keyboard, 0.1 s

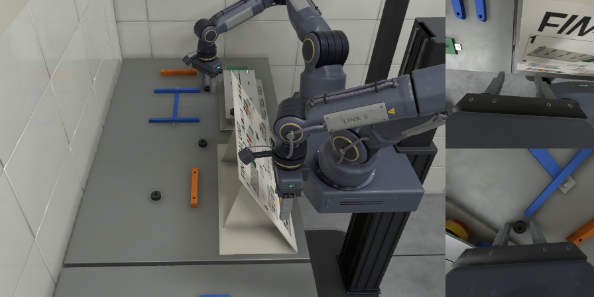R -52 884 1373, 0 100 0, -72 1 69, 42. L 134 716 654, 0 100 0, -3 0 100, 65. Base. Camera 1759, 0 65 76, 100 0 0

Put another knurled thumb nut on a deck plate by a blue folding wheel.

R> x40
